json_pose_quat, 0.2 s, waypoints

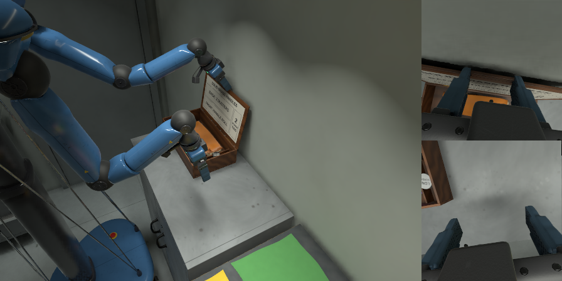R 469 -319 195, 21 -1 -98, -4 -100 0, 94. L 758 -20 313, 56 -3 -83, -5 -100 0, 60. Base. Camera 174 -903 880, 38 66 -65, 86 -50 0
{"right": {"position": [0.469, -0.319, 0.195], "rotation": [0.004, 0.994, -0.022, 0.105], "gripper": 0.094}, "left": {"position": [0.758, -0.020, 0.313], "rotation": [0.006, 0.955, -0.023, 0.294], "gripper": 0.060}, "base": [0.000, 0.000, 0.000]}

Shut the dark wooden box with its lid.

{"left": {"position": [0.758, -0.020, 0.314], "rotation": [0.007, 0.954, -0.023, 0.298], "gripper": 0.054}}
